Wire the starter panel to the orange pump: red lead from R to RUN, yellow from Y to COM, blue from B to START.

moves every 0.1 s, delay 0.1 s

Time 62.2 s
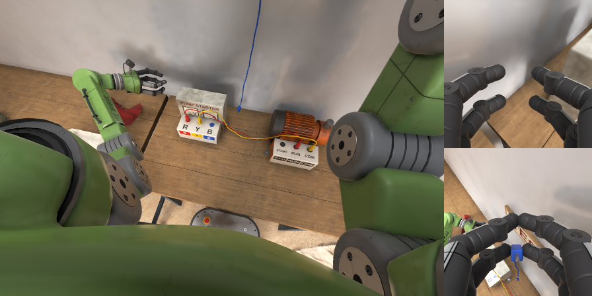C565 R528488371445556562575500566000t519495646i518508646m482511646r482485646e558521294 L433643397579544543548500412026t518521646i518479647m482479647r482521647e424622303

R501485497e500486503 L501485499e500479501
R501493498 L501492499
L501497499
hold
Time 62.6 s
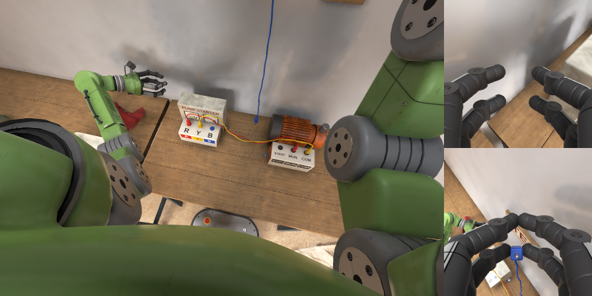C565 R528489371445556562575500566000t519495646i518508646m482511646r482485646e558522295 L434645397579544543548500412026t518521646i518479647m482479647r482521647e424620304

hold
hold
Ri500497499
B499500500
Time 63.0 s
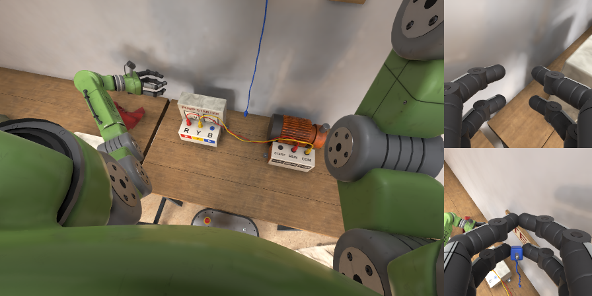C565 R528489371445556562575500566000t519495646i518508646m482511646r482485646e558521294 L434645397579544543548500412026t518521646i518479647m482479647r482521647e424620303

B490500500
B475500500
B462500500
B457501500
